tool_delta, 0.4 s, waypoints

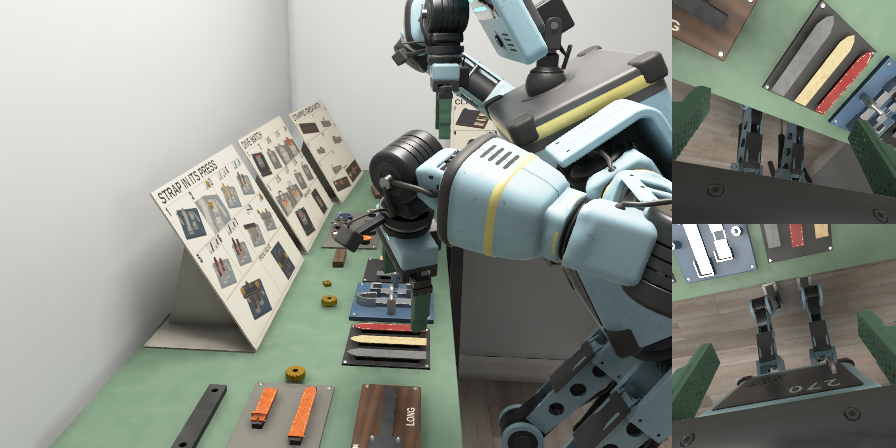R 201 187 1212, 0 100 0, 10 0 100, 110. L 87 354 813, 2 94 35, -24 -34 91, 110. Base. Camera 500, -1 30 96, 100 2 0

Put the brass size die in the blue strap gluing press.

R500500500 L469589560537503541500
